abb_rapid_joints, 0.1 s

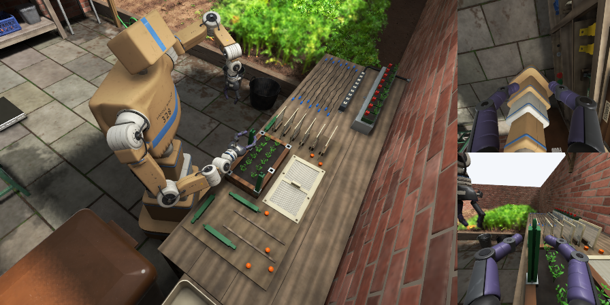R joints 21 16 -34 93 -26 1 116, 479 15 198, 53 85 0, 85 -53 0, 38, tips 0 -28 146, 0 27 147. L joints 114 47 -123 111 -70 9 -68, 362 341 149, 0 0 -100, 78 -62 0, 50, tips 0 34 146, 0 -33 147. Torso joints 556. Base. Camera 403 -785 1073, -2 61 -79, 100 8 4
T_ROB_R: MoveAbsJ [20.5,16.2,-33.8,92.7,-26.2,1.4,116.3], vmax, fine, tool0;
T_ROB_R: g_MoveTo 37.9;
T_ROB_R: Set_thumb [0.0,-27.7,146.1];
T_ROB_R: Set_index [0.0,26.9,146.6];
T_ROB_L: MoveAbsJ [113.9,47.4,-123.3,111.3,-69.8,8.9,-67.6], vmax, fine, tool0;
T_ROB_L: g_MoveTo 49.8;
T_ROB_L: Set_thumb [0.0,33.7,146.0];
T_ROB_L: Set_index [0.0,-32.7,146.7];
Set_torso [555.6];
Set_base [0.0,0.0,0.0];

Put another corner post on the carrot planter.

T_ROB_R: MoveAbsJ [19.8,18.4,-31.8,98.5,-27.4,-1.7,119.6], vmax, fine, tool0;
T_ROB_R: g_MoveTo 38.3;
T_ROB_R: Set_thumb [0.0,-27.6,145.4];
T_ROB_R: Set_index [0.0,27.2,146.7];
T_ROB_L: MoveAbsJ [113.8,47.3,-123.4,111.2,-69.8,8.9,-67.6], vmax, fine, tool0;
T_ROB_L: g_MoveTo 50.2;
T_ROB_L: Set_thumb [0.0,34.1,146.1];
T_ROB_L: Set_index [0.0,-33.1,146.8];
